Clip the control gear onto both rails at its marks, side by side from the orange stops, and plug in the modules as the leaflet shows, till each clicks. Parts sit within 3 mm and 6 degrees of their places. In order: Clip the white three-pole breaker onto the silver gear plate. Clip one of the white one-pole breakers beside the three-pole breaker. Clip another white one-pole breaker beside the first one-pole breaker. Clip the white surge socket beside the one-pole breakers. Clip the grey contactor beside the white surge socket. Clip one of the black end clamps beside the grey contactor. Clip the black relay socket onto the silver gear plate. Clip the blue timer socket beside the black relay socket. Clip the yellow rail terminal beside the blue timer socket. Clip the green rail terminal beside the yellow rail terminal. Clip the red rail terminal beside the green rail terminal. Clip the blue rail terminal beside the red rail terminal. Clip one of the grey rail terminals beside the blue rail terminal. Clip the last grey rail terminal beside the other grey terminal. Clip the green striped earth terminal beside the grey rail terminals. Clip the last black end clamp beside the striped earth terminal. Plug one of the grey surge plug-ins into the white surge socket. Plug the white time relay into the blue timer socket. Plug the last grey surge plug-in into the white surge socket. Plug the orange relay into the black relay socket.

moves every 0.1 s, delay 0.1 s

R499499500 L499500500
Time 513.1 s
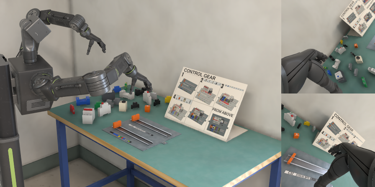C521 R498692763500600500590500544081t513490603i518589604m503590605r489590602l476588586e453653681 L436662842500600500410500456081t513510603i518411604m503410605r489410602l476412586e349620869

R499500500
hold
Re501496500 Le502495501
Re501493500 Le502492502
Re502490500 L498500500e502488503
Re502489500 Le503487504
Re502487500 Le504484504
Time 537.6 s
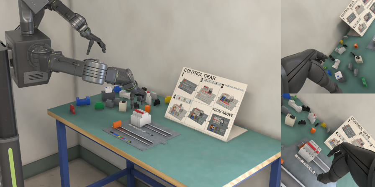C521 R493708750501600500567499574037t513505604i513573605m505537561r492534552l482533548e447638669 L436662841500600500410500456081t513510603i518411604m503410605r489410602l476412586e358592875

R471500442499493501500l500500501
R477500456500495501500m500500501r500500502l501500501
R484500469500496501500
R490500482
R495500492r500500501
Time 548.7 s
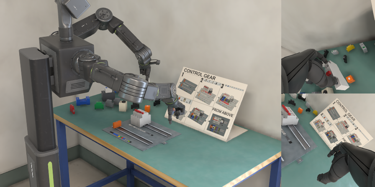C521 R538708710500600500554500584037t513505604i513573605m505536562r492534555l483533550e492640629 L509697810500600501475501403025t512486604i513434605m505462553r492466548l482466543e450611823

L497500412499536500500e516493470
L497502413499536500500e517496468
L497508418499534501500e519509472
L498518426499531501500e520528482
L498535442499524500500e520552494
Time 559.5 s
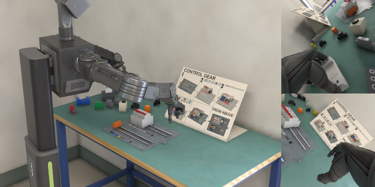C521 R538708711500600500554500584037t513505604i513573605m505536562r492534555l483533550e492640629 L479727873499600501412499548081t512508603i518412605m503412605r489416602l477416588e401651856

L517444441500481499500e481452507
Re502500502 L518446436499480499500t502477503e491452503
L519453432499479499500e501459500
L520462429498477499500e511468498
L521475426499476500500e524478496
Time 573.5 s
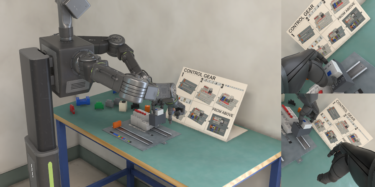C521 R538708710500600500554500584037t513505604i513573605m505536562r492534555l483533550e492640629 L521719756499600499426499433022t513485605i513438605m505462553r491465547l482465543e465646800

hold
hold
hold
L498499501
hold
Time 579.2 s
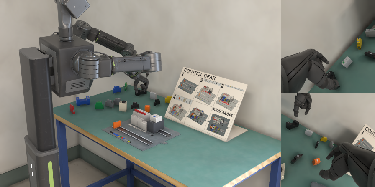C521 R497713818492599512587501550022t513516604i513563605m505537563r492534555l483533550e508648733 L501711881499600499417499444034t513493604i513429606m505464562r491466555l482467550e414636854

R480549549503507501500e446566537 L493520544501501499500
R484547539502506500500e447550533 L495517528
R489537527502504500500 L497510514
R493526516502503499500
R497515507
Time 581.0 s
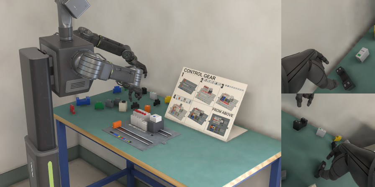C521 R491732835493598516591500542022t513516604i513563605m505537563r492534555l483533550e488668746 L499718893500600500416500445034t513493604i513429606m505464562r491466555l482467550e417643853

R500505499
R500510499e492510500
R500514499e489513500
R500514498e489514500
R500510498
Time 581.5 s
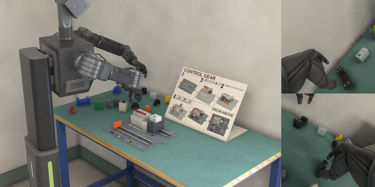C521 R491736836493598516591500542022t513516604i513563605m505537563r492534555l483533550e486671746 L499718893500600500416500445034t513493604i513429606m505464562r491466555l482467550e417643853

R500505498500500500500
R500501498
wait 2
Rt500506500i500495500
R500500499t500511500i500490500
Rt500503500i500498500m500500499
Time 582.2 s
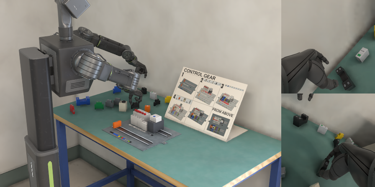C521 R491737836493598516591500542020t512517605i513561606m505537563r492534555l483533550e485672746 L499718893500600500416500445034t513493604i513429606m505464562r491466555l482467550e417643853

R500499498t501508498i501493498m500500498r500500499l500500499
R500494496m500500497r500500498l500500498
R502487493500499500500r500500497
R504474487t500507499i500495500m500500497l500500498
R508461479500498500500t500506499i500494499r500500498
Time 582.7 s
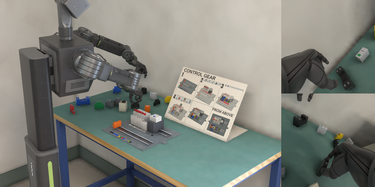C521 R492735835493598516590500543012t513523604i513557604m505537560r492534553l482533548e489671744 L499718893500600500416500445034t513493604i513429606m505464562r491466555l482467550e417643853

R511448469500497500500t500508499i501492499m500500498r500500498l500501498
R515440462500496500500t500510498i501490498m500500498e549464467
R516436458500495501500t501511497i502489497m500500498r500501498l500501498e550444467
R517434456500495501500t501513496i501487496m500500498e546425468
R517434455499495501500t502514496i502485496m500500498r499501498l500501498e539425465
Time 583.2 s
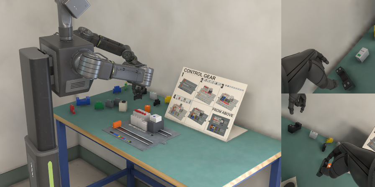C521 R497714823492598517588499547010t513524604i513556605m505537556r492535550l482534545e507654732 L499718893500600500416500445034t513493604i513429606m505464562r491466555l482467550e417643853

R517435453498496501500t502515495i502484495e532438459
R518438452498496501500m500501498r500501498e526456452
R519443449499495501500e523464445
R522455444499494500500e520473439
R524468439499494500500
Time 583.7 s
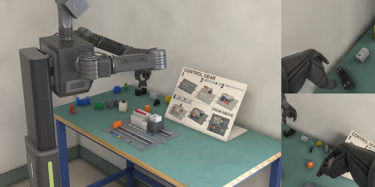C521 R504690804491598516585500552010t513524604i513555605m505538553r492536548l482535544e519635712 L499718893500600500416500445034t513493604i513429606m505464562r491466555l482467550e416643853

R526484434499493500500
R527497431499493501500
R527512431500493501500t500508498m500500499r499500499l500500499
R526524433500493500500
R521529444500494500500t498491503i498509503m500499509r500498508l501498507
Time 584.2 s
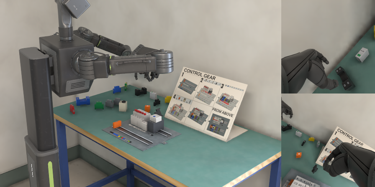C521 R516688776489598515580500561000t514535601i515544602m505538553r491536547l482535543e522634682 L499718893500600500416500445034t513493604i513429606m505464562r491466555l482467550e417643853

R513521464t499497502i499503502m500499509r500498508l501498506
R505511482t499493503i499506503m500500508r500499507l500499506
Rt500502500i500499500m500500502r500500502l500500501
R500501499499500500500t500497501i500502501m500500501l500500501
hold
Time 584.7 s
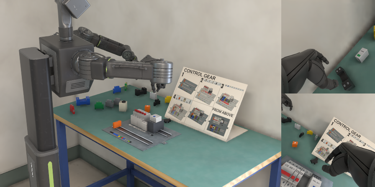C521 R519693767488598514577500563000t513530604i513549604m506536562r492534555l482533550e520637671 L499718893500600500416500445034t513493604i513429606m505464562r491466555l482467550e417643853

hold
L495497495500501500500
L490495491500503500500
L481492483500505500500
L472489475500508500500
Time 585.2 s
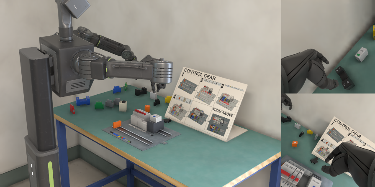C521 R519693767488598514577500563004t513527604i513551605m506536562r492534555l482533550e520637672 L498717892500600500415500447034t513493604i513429606m505464562r491466555l482467550e413641854

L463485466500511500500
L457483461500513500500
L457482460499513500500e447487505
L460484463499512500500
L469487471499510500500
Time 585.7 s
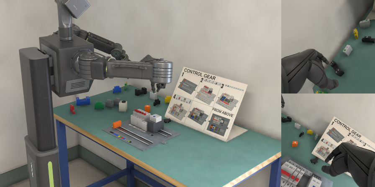C521 R519693767488598514577500563004t513527604i513551605m506536562r492534555l482533550e520637672 L482710878501600501408501461034t513493604i513429606m505464562r491466555l482467550e392636857

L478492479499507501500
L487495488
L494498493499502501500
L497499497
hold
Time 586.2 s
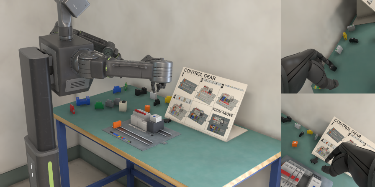C521 R519693767488598514577500563004t513527604i513551605m506536562r492534555l482533550e520637672 L476708873500600500406500467034t513493604i513429606m505464562r491466555l482467550e385635857

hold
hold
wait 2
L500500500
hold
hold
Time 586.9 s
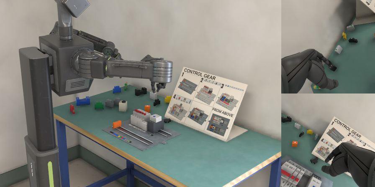C521 R519693767488598514577500563004t513527604i513551605m506536562r492534555l482533550e520637672 L476708873500600500406500467034t513493604i513429606m505464562r491466555l482467550e386635857

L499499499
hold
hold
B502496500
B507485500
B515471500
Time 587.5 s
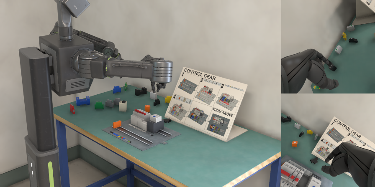C521 R520693766489598513577500563004t513527604i513551605m506536562r492534555l482533550e522637670 L477709872500600500406500467034t513493604i513429606m505464562r491466555l482467550e388635856

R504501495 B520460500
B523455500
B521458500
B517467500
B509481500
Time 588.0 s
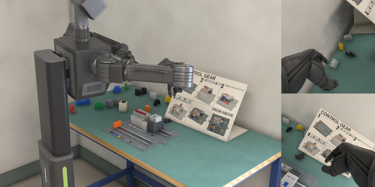C521 R542694752488598514577501563004t513527604i513551605m506536562r492534555l482533550e542637658 L500708858499600500406499467034t513493604i513429606m505464562r491466555l482467550e407635843

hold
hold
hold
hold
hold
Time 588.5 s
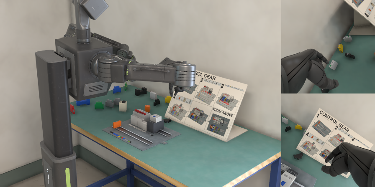C521 R541693753489598514577500563004t513527604i513551605m506536562r492534555l482533550e543637657 L499709858500600500406500467034t513493604i513429606m505464562r491466555l482467550e408635843

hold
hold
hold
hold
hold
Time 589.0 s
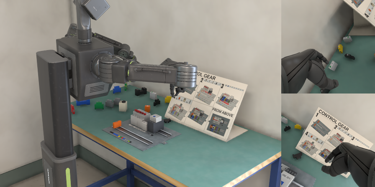C521 R542693752488598514577500563004t513527604i513551605m506536562r492534555l482533550e543637657 L499708858500600500406500467034t513493604i513429606m505464562r491466555l482467550e408635842

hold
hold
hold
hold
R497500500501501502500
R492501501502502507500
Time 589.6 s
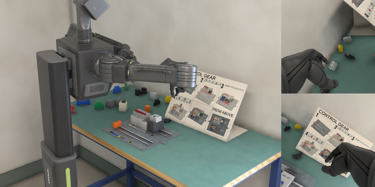C521 R542693752488598514578500563004t513527604i513551605m506536562r492534555l482533550e543637657 L499708858500600500406500467034t513493604i513429606m505464562r491466555l482467550e408635842

R484503504505504515500
R475503507508507524500
R466502510510510533500
R459497514512514542500
R455490518514518552500e499514497
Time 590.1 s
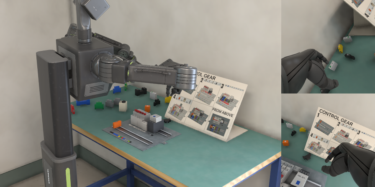C521 R531694756459587526580521556004t513527604i513551605m506536562r492534555l482533550e543641657 L499709858500600500406500467034t513493604i513429606m505464562r491466555l482467550e408635842

R454480521516523561500
R459469524517528569500
R470457526516533577500
R485448527515537584500e494524493
R502441527515538587500e494522495
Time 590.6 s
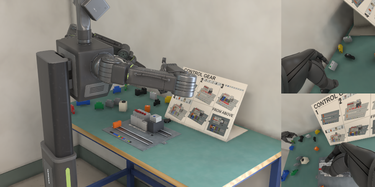C521 R515679767425516564550577540004t513527604i513551605m506536562r492534555l482533550e541649655 L499708858500600500406500467034t513493604i513429606m505464562r491466555l482467550e408636842

R518439527515537587500e495521498
R533443525514536586500e495523502
R548454521512537585500e495524505
R561470515509538585500e495524505
R568491508505539585500e495523506
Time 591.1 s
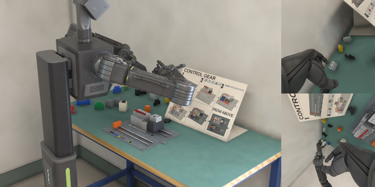C521 R530656778496446584468580550004t513527604i513551605m506536562r492534555l482533550e540656655 L499709858500600500406500467034t513493604i513429606m505464562r491466555l482467550e408635842

R567512503501538583500e495523508
R556529501496535576500e496521512
R538541501491531569500e497519516
R520549501486526563500e498517519
R507560498482524560500e497518520
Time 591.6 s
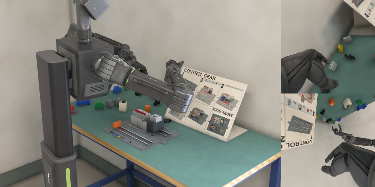C521 R553664779570483569438534571004t513527604i513551605m506536562r492534555l482533550e538664659 L499708858500600500406500467034t513493604i513429606m505464562r491466555l482467550e408635842

R500573493479523561500e493524520
R493582487477523562500e490529519
R484583482476521561500e487531517
R475575479477518556500e486529515
R468561480479514549500e486526512
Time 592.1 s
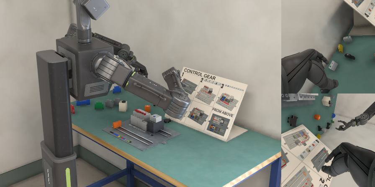C521 R551700774564569535449504586004t513527604i513551605m506536562r492534555l482533550e534675666 L499709858500600500406500467034t513493604i513429606m505464562r491466555l482467550e408635842

R467547482482510541500e488521510
R470534485486507533500e490517508
R477522488490504524500e493512506
R486512492494503514500
R493505496497501507500
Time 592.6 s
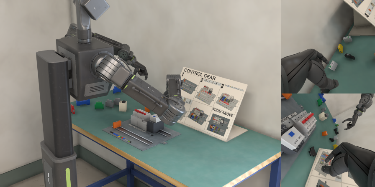C521 R539715768530594515457500590004t513527604i513551605m506536562r492534555l482533550e530681668 L499709858500600500406500467034t513493604i513429606m505464562r491466555l482467550e408635842

hold
hold
hold
R499498500500497499500t500498500i499502500
R499495501501493497500t500493500i499507500
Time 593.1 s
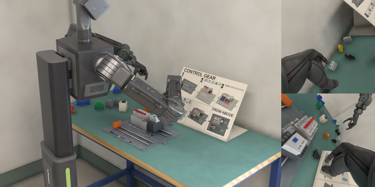C521 R538716768527596513457500590004t513527604i513551605m506536562r492534555l482533550e530681669 L499709858500600500406500467034t513493604i513429606m505464562r491466555l482467550e408635842

R498491504503485495500t500489500i499511500
R497487506505477493500
R496483509507469491500
R496482511509464490500i500502500
R496485512511461491500
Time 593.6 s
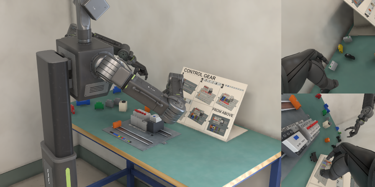C521 R537712771530592525434500575021t513517604i512562605m506536562r492534555l482533550e533678671 L499709858500600500406500467034t513493604i513429606m505464562r491466555l482467550e408635842

R497492512513460492500
R498507513514459493500
R498523513515459494500
R498543514515459495500
R498558513515460497500e488509544
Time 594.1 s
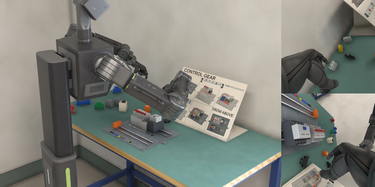C521 R536713777516582554404500529021t513516604i512563605m506536562r492534555l482533550e532680680 L499708858500600500406500467034t513493604i513429606m505464562r491466555l482467550e408635842

R498564512514463499500e489502551
R498561510512469500500e488496556
R499547507509478499500e490494550
R500532503506487499500e491493538
R500517500503493499500e494494524
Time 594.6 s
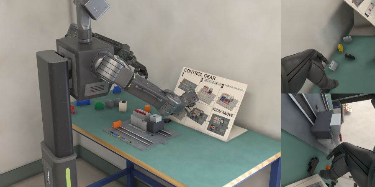C521 R534736783488572569401499484021t513516604i512563605m506536562r492534555l482533550e527680699 L499709858500600500406500467034t513493604i513429606m505464562r491466555l482467550e408635842

hold
R500502498
R500500498500500499500
hold
hold
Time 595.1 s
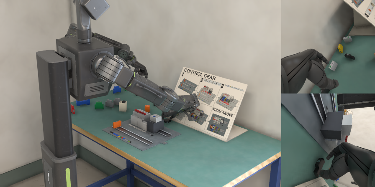C521 R535739783486571569402500480021t513516604i512563605m506536562r492534555l482533550e527679701 L499709858500600500406500467034t513493604i513429606m505464562r491466555l482467550e408635842

hold
R499504499
R499509499
R498513499500501500500
R498513498
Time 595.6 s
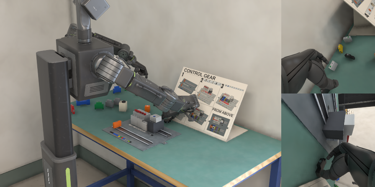C521 R535742783486571569402500480021t513516604i512563605m506536562r492534555l482533550e525680703 L499709858500600500406500467034t513493604i513429606m505464562r491466555l482467550e408635842

R499509498
hold
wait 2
R499499498
hold
hold
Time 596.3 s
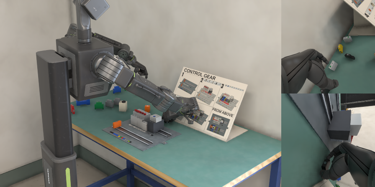C521 R535744783487571569402500481021t512516604i512563605m506536562r492534555l482533550e524680704 L499709858500600500406500467034t513493604i513429606m505464562r491466555l482467550e408635842

hold
Rt500506500i500494500
R499500499t500511500i500489500
Rt501506499i501495499
R500498499t501509498i501492498m500500497r500500498l500500498
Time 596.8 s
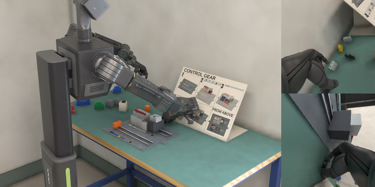C521 R535744783487571569402500481012t512523605i512557606m506536562r492534555l482533550e524680705 L499708858500600500406500467034t513493604i513429606m505464562r491466555l482467550e408635842

R500493498500501500500t502509497i502490497l501500498
R500486497499502500500t501507499i501492499r500500497
R501475493495506499500m500500497l501500498
R503464488491511499500r500500498
R505455481486519499500t500507498i501493498m500500497r500500498l500500498e527482452
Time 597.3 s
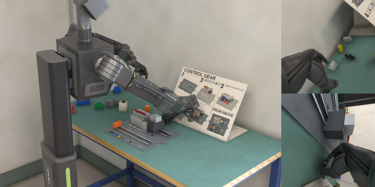C521 R535738782491574567401500486011t513523604i513556606m506537558r492534552l483533547e528679697 L499709858500600500406500467034t513493604i513429606m505464562r491466555l482467550e408635842

R507451475482525500500t500509497i501491497m500500497r500500498l500500498
R507450471478530502500t501511497i502489497r500500498
R508450470476532504500t501513497i502488497m500500498r500500498l500501498
R510450470476533506500t502514496i502487496m500501498r500501498
R511452471476533508500t502515496i502485495
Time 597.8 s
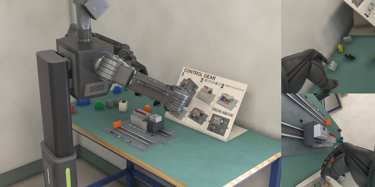C521 R540719771512590541403501526010t512524604i513556605m506537554r492534549l482534544e538668679 L499709858500600500406500467034t513493604i513429606m505464562r491466555l482467550e408635842

R512456471477534511500r500501499l500501499e513467479
R513462470478534513500r500501499e511469482
R514471470479534515500
R514481469480533517500
R515491469481533519500
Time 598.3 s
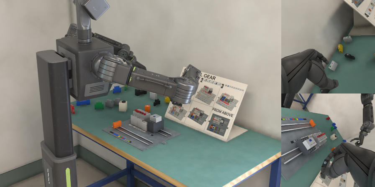C521 R545704757504600504429500570010t513524604i513555605m506538553r492535548l482535543e542656670 L499709858500600500406500467034t513493604i513429606m505464562r491466555l482467550e408635842

R515500468483533520500r499501499l500501499
R516509468485534521500t501513496i501488496
R516517468487534522500t501508498i501493498
R516525467490534524500t501506499i501494499
R516530467492533524500r500500501l500499501e492512479
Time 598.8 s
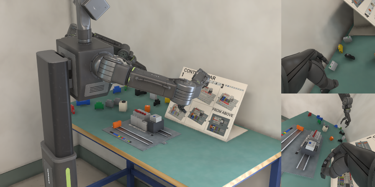C521 R550708745475596491464500593011t513524604i513556605m506538553r491536547l482536542e541657662 L499708858500600500406500467034t513493604i513429606m505464562r491466555l482467550e408635842

R516533466494533525500i500493498m500500501
R516534465496533525500
R515536465499533525500
R514537466501531523500
R512538470502527520500
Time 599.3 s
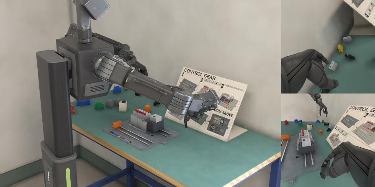C521 R556722732441581506509500600011t513523605i512556605m506538554r491536548l481535543e536664652 L499708858500600500406500467034t513493604i513429606m505464562r491466555l482467550e408635842

R509537476503522515500
R505532484502515510500t500508498l501500500
R502525490t500510497i501492498
R500515496t501511497i502490498m500500499
R499507498500501501500t500506498i501494498r500500499
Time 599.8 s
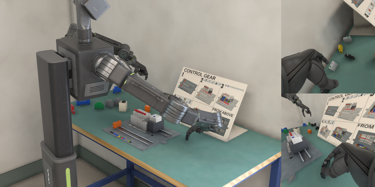C521 R558734726433571521530500595011t512524604i513556605m506538553r491536548l482535543e532672651 L499708858500600500406500467034t513493604i513429606m505464562r491466555l482467550e408635842

R499502499
Ri501493498r501500500
Rt501507499i501494499m500500501
hold
hold
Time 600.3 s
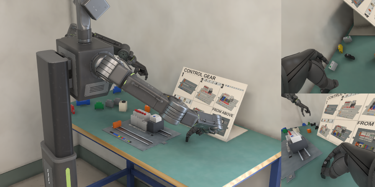C521 R558734726432571521530500595011t512524604i513556605m506538554r492536548l482535543e532672651 L499708858500600500406500467034t513493604i513429606m505464562r491466555l482467550e408635842

hold
R499499501
hold
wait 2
R499501499499501499500
R499503498499501498500
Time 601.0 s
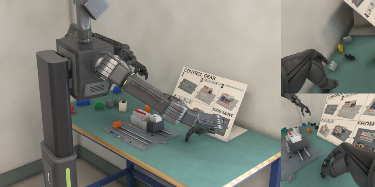C521 R558734727433571521530500595011t512524604i513556605m506538554r492536548l482535543e532672651 L499708858500600500406500467034t513493604i513429606m505464562r491466555l482467550e408635842

R499505498498500498500
R498507498499500498500
R498506499
R499505499
hold
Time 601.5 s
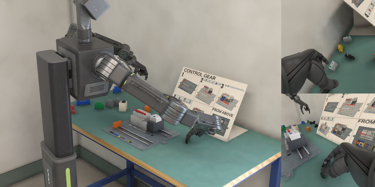C521 R558737726434573520531501595011t512524604i513556605m506538554r492536548l482535543e532673651 L499708858500600500406500467034t513493604i513429606m505464562r491466555l482467550e408635842

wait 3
Rt500503499i500496499
R499498500t499500500i500499500
Rt500499500i500501500
R499497499t500499500i500502500
R499497499t500498500i500503500
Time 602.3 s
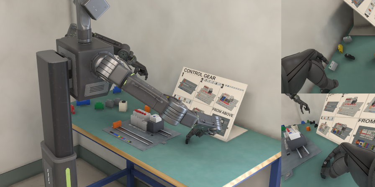C521 R558737726434573520531501595013t512522605i513558605m506538554r492536548l482535543e532673651 L499708858500600500406500467034t513493604i513429606m505464562r491466555l482467550e408635842

R499496499t500497500i500503500e503495500
R499493500499500498500t500494500i500504500m500499503r500500501l500500501
R498487500498500496500t501495500m500500505r499500503l501498503
R498475500496500490500m500500505r499499503l500499504
R497464500495500483500m499500505r500497504
